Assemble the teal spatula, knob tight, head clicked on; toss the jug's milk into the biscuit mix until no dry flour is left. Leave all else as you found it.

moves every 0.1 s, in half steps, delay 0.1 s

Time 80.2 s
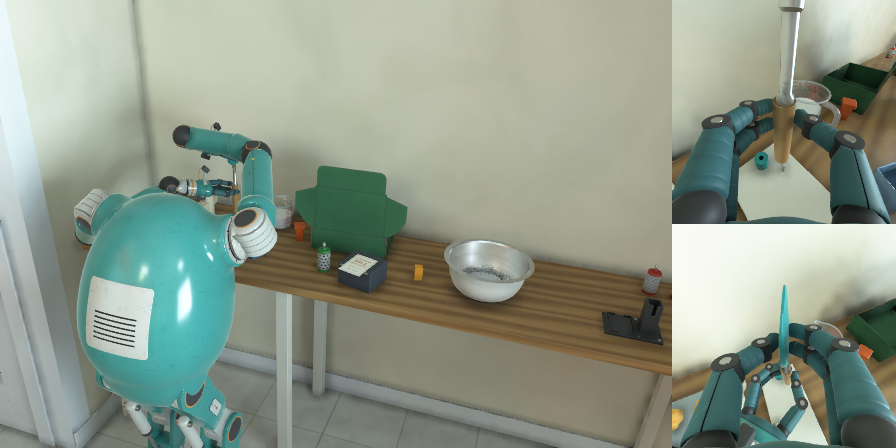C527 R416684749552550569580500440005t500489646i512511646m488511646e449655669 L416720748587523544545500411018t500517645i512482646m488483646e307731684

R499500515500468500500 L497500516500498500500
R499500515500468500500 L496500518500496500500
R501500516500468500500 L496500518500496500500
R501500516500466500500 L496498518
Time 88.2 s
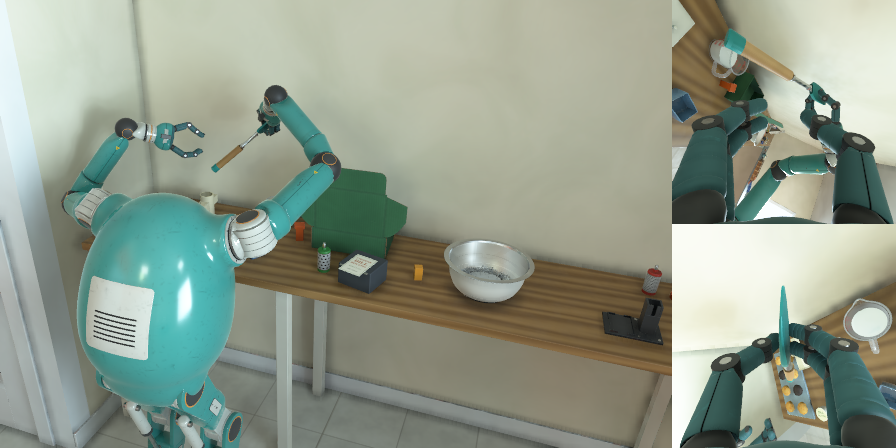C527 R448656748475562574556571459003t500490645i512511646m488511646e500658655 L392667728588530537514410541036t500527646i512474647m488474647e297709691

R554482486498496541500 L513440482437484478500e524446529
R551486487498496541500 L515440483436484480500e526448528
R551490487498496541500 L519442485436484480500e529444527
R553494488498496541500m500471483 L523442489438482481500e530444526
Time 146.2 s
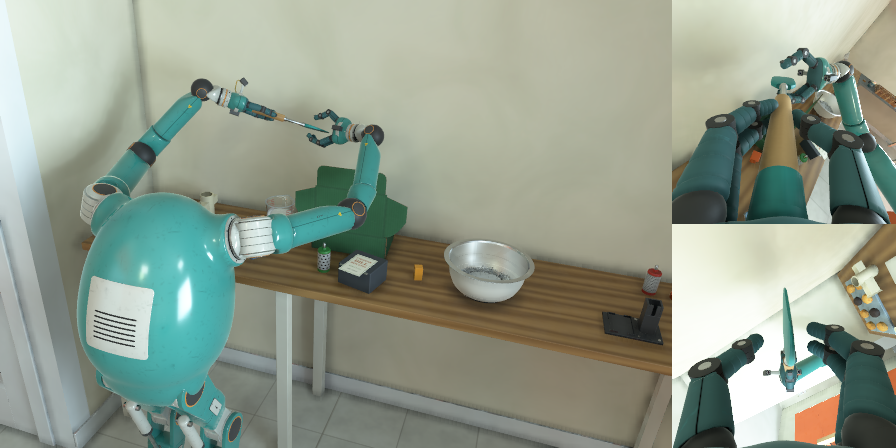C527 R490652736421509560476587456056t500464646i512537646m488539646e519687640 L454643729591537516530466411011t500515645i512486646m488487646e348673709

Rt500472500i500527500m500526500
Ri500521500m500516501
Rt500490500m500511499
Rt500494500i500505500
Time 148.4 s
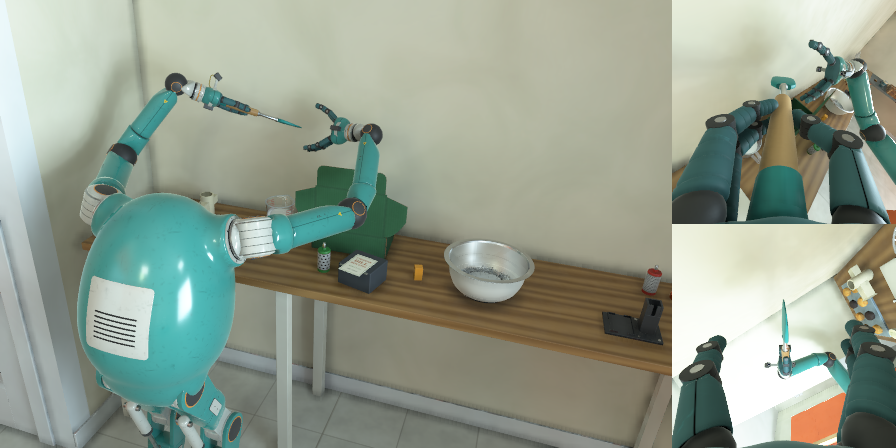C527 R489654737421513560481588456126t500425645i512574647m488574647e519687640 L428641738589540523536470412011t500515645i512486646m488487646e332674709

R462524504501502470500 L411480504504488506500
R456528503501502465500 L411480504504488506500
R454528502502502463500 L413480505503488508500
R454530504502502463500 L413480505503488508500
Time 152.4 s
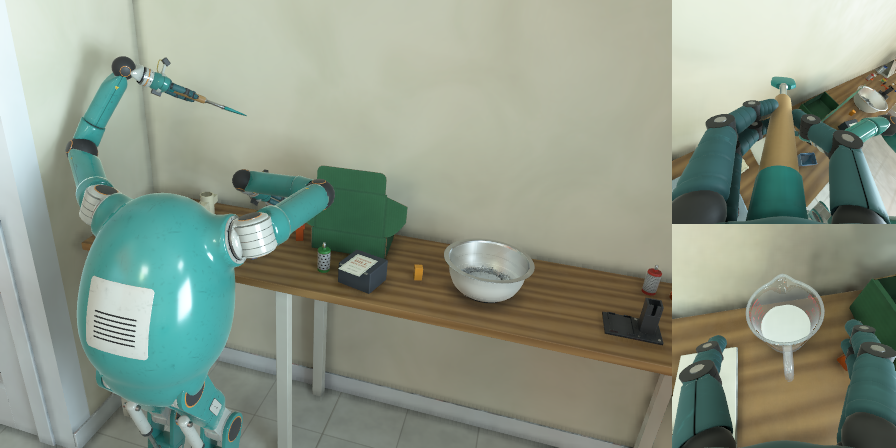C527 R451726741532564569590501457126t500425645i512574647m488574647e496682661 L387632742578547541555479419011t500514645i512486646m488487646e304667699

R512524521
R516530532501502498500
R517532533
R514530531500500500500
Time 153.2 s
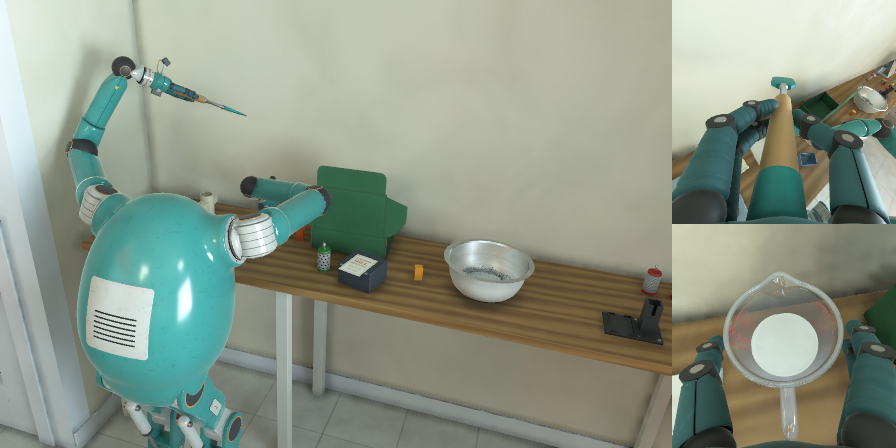C527 R457737752533564569590500457126t500425645i512574647m488574647e492688663 L387632742578547541555479419011t500514645i512486646m488487646e305667699

R501504503
hold
R500500500t500505500i500495500m500496500
Rt500506500m500495500
Rm500495500
Rt500504500i500496500m500496500
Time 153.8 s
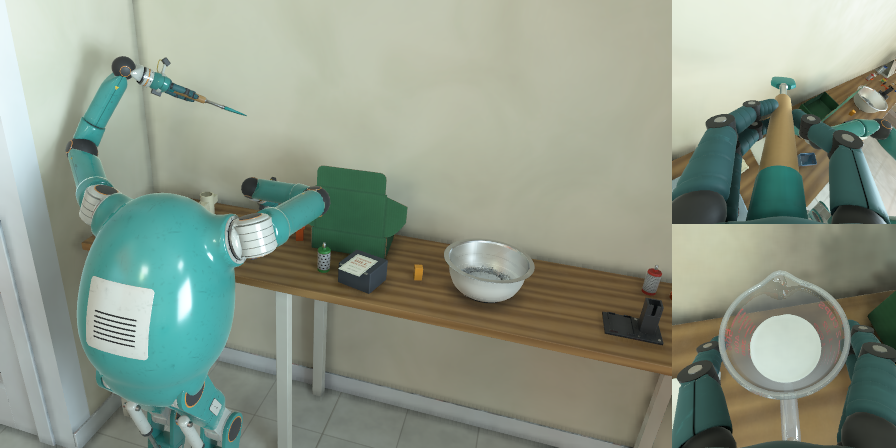C527 R457738753533564569590500457122t500430645i512569647m488569647e492688663 L387632742578547541555479419011t500514645i512486646m488487646e304667699

Rt500503500i500496500m500496500
Rt500503500i500496500m500496500
Rt500503500i500496500m500496500
Rt500503500i500496500m500496500
Rt500503500m500496500
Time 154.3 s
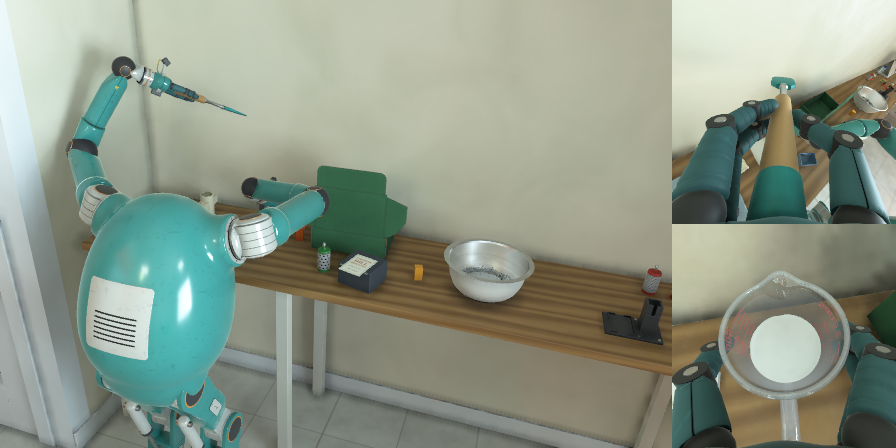C527 R457738753533564569590500457110t500436646i512563647m488562647e492688663 L387632742578547541555479419011t500514645i512486646m488487646e304667699

Rt500503500i500497500m500496500
Rt500503500i500497500m500496500
Rt500503500i500497500m500496500
Rt500503500i500497500m500496500
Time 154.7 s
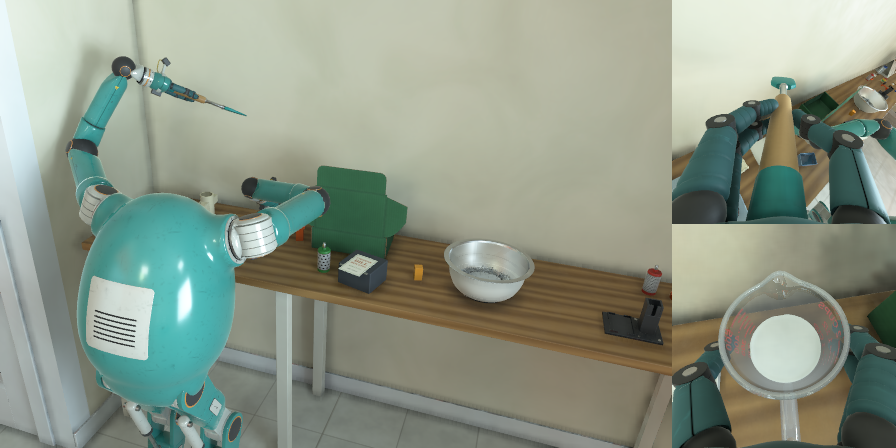C527 R457738753533564569590500457103t500439646i512560647m488558647e492688663 L387632742578547541555479419011t500514645i512486646m488487646e304667699

Rt500503500i500496500m500496500
Rt500503500i500501500m500496500
Rt500499500i500501500m500501500
Rt500512501i500491501m500491501
Rt500526500i500479501m500480500
Rt500536497i500471500m500471499
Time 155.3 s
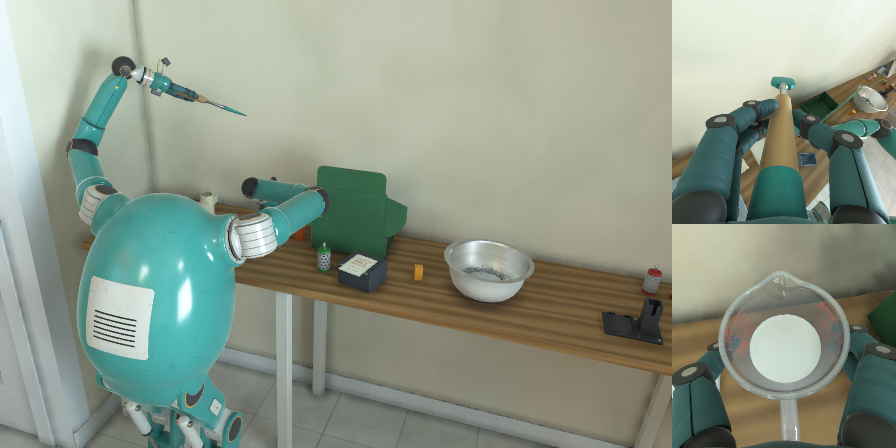C527 R457738753533564569590500457098t500442646i512559647m488556647e492688663 L387632742578547541555479419011t500514645i512486646m488487646e304667699

hold
Rt500536496i500471499m500471498
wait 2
R500494500
R500488500
R500476500
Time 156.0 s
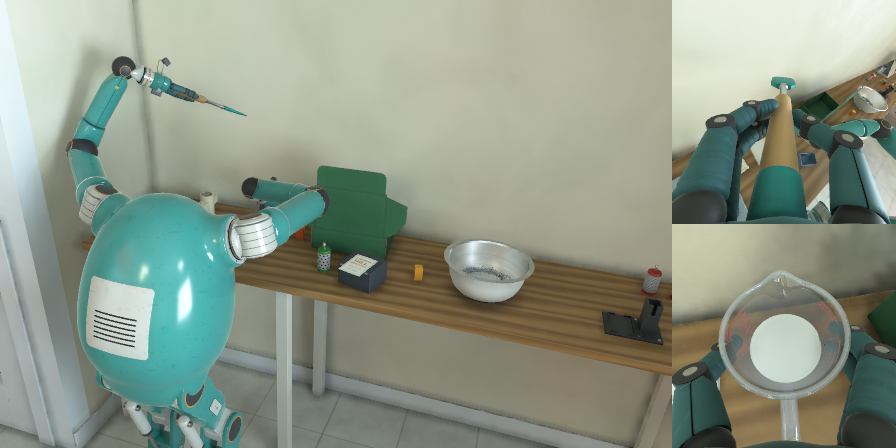C527 R457738753533565569590500457094t500444646i512557647m488554647e492688663 L387632742578547541555479419011t500514645i512486646m488487646e305667699

R498462499
R497450496
R497442492
R495434488
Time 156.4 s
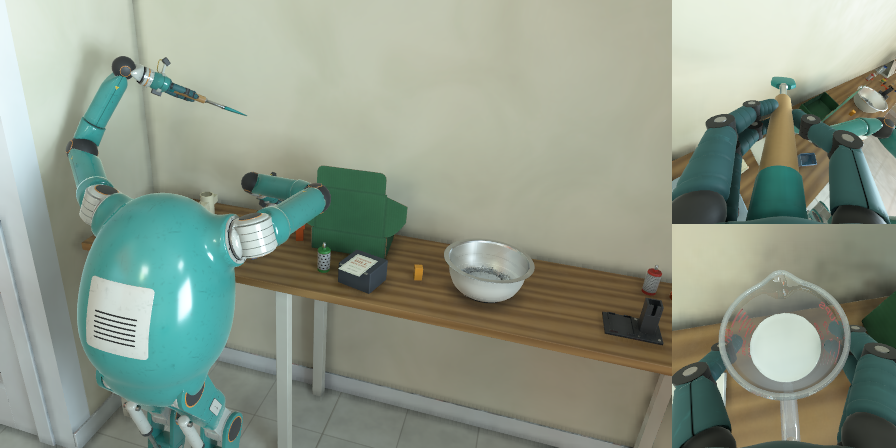C527 R457732753533564569590500457094t500444646i512557647m488554647e493685663 L387632742578547541555479419011t500514645i512486646m488487646e305667699

R492432485
R489426481500498500500
R489424477
R489428472500498500500
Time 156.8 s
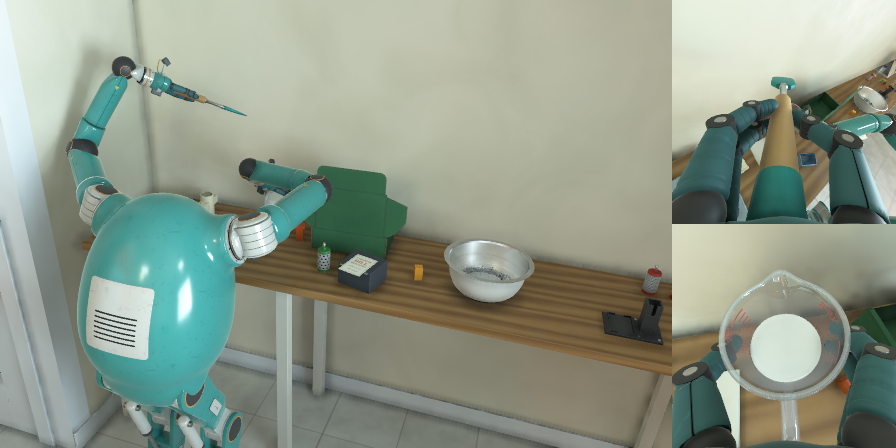C527 R455715749533564569591500458094t500444646i512557647m488554647e495675662 L387632742578547541555479419011t500514645i512486646m488487646e304667699

R485438466
R486450455500496500500
R483460447500494500500
R482472440500496500500
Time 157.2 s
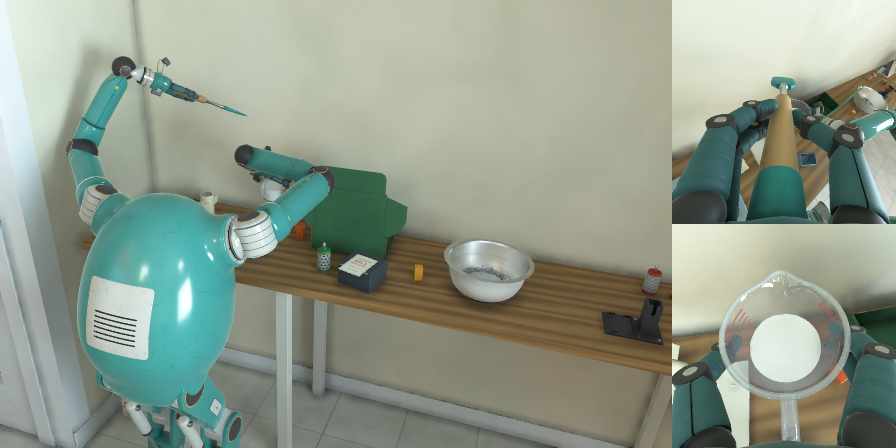C527 R453704743531564570591500459094t500444646i512557647m488554647e497670660 L387632742578547541555479419011t500514645i512486646m488487646e304667699

R480476435500496500500
R481480433500494500500
R480480435500494500500e513478486
R481480433498494499500
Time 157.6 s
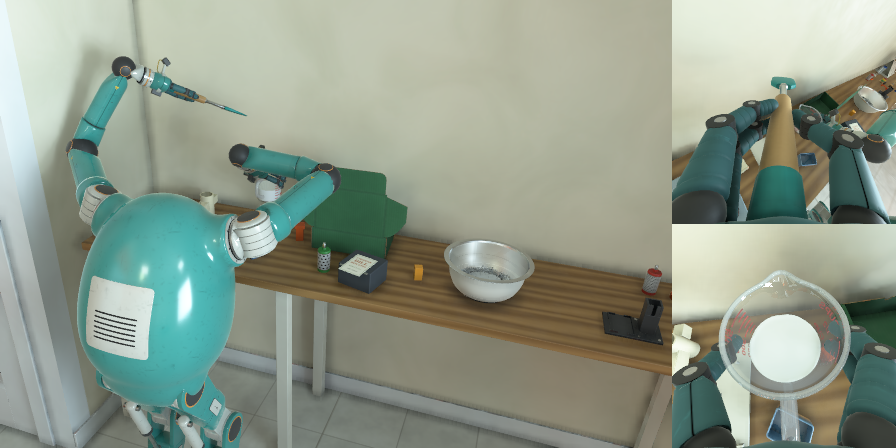C527 R449700729528564572593500463094t500444646i512557647m488554647e500667657 L387632742578547541555479419011t500514645i512486646m488487646e304667699

R481480433498494499500
R480478435500494500500
R480480435500494500500
R482482440500496500500e500470491
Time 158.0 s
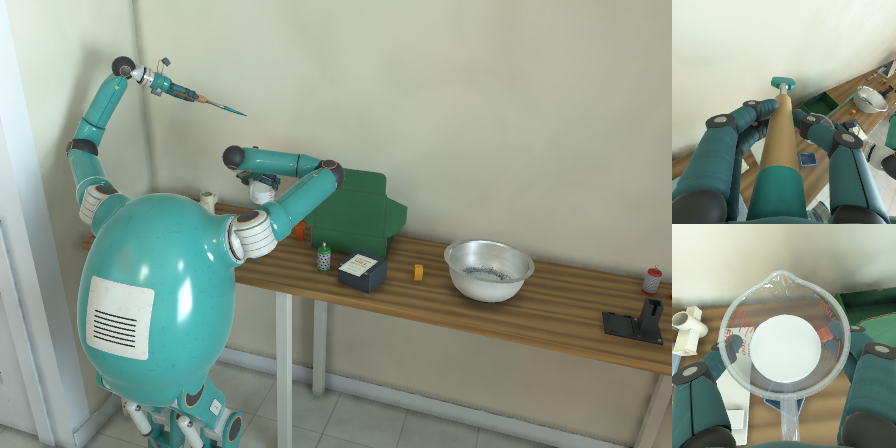C527 R444696715525564573595500468094t500444646i512557647m488554647e502663655 L387632742578547541555479419011t500514645i512486646m488487646e305667699

R486486451498496499500e499462488
R491488464e498468490 Le504500502
R493492477e500482496
R496494489
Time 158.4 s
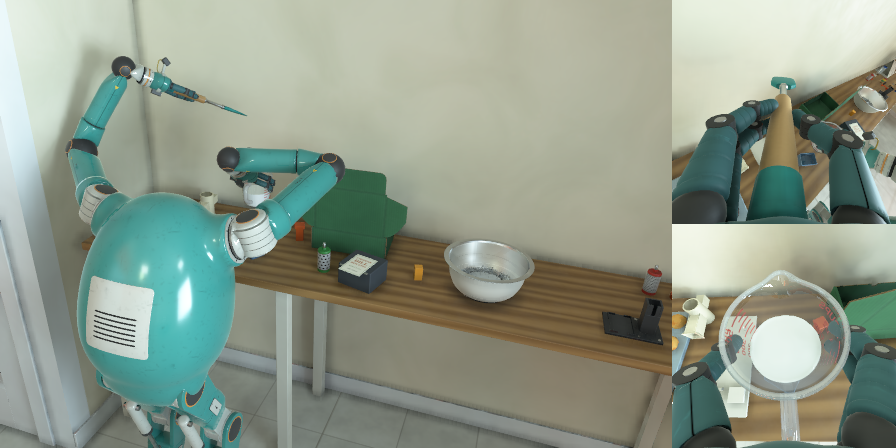C527 R441693704523564573596500471094t500444646i512557647m488554647e502657653 L387632742578547541555479419011t500514645i512486646m488487646e305667699

hold
hold
Li500530483
hold
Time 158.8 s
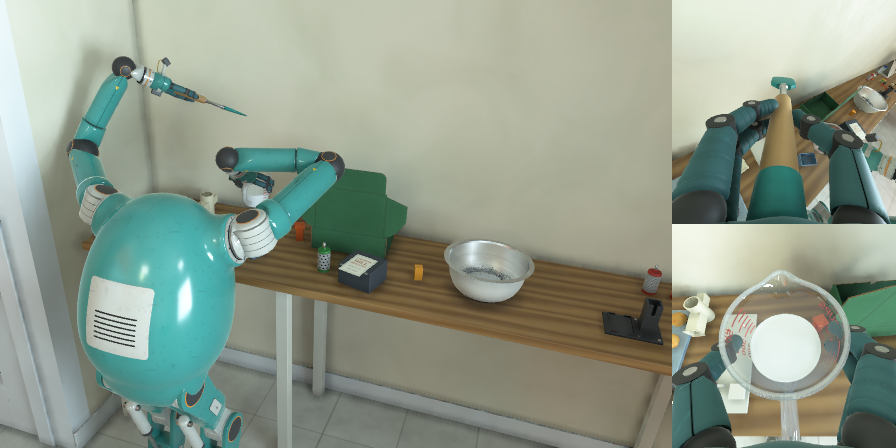C527 R441693703523564573596500471094t500444646i512557647m488554647e502656653 L387632742578547541555479419011t500514645i512486646m488487646e305667699

B500499500
B500498500
B500496500
B499495500
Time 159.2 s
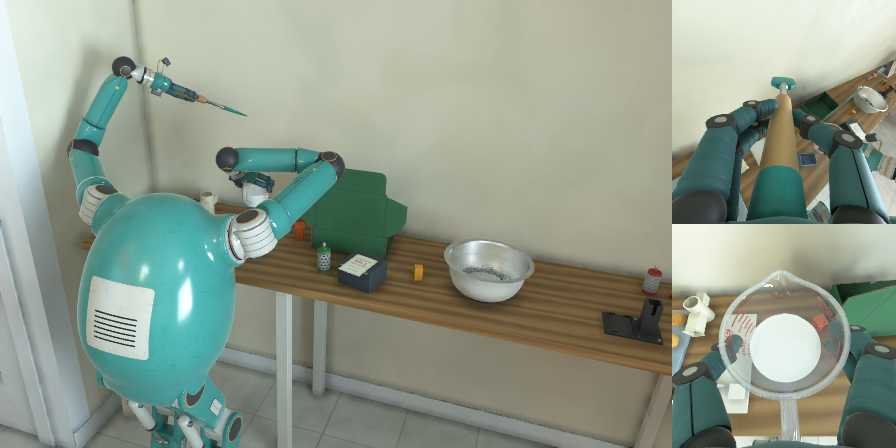C527 R441693703523564573596500471094t500444646i512557647m488554647e502656653 L387632742578547541555479419011t500514645i512486646m488487646e305667699

B499493500
B499492500
B499491500
B499491500
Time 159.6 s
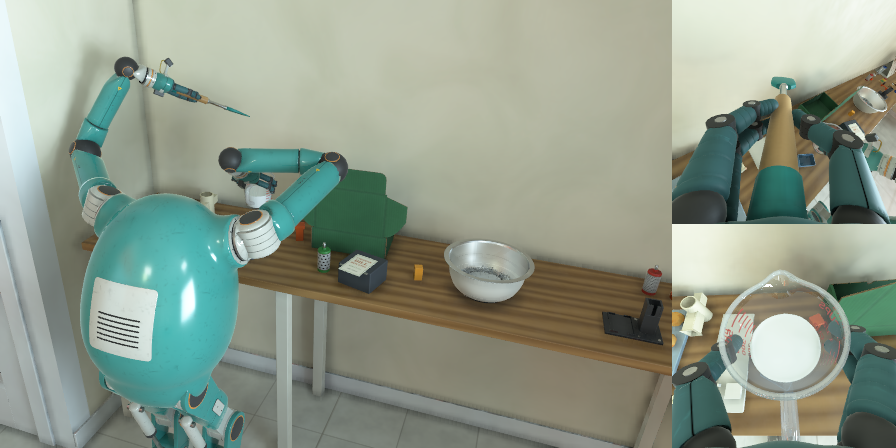C527 R444693701523564573596500471094t500444646i512557647m488554647e506656651 L390632740578547541555479419011t500514645i512486646m488487646e309667697

B499490500
B499490500
B499490500
B499490499
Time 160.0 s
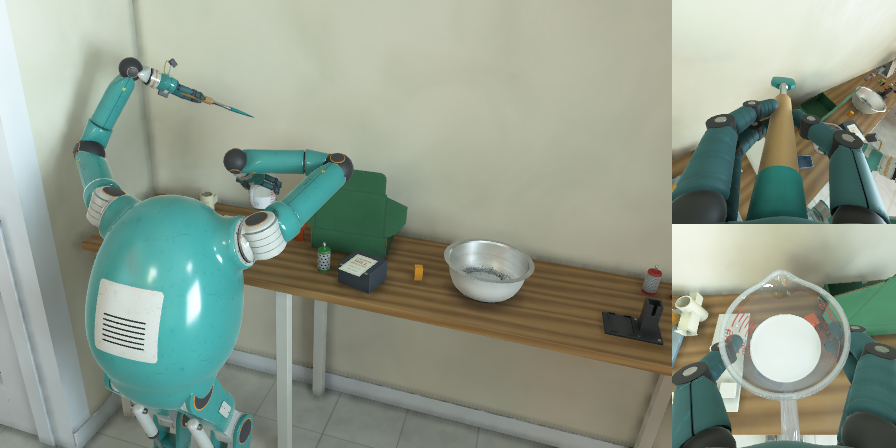C527 R448693700523564573596500471094t500444646i512557647m488554647e509656650 L394632739578547541555479419011t500514645i512486646m488487646e312667696

B499491499
B499492500
B499493500
B499494500
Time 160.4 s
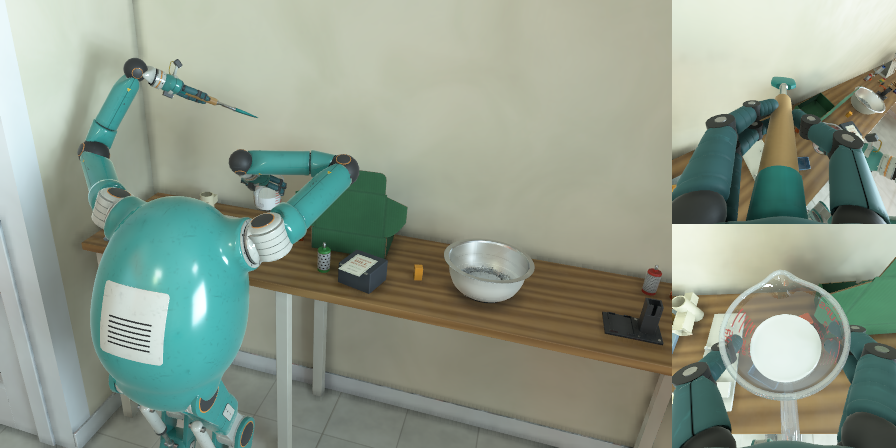C527 R452693698523564573596500470094t500444646i512557647m488554647e513656648 L398632737578547541555479419011t500514645i512486646m488487646e316667694

B499495500
B500496500
hold
hold
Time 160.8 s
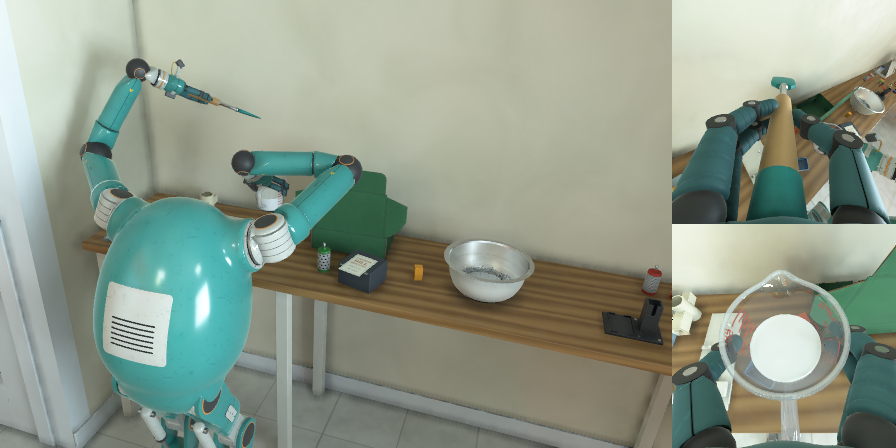C527 R454693697523564573596500470094t500444646i512557647m488554647e515656647 L400632736578547541555479419011t500514645i512486646m488487646e318667693

B500499500
B499497500
B499495500
B499494500
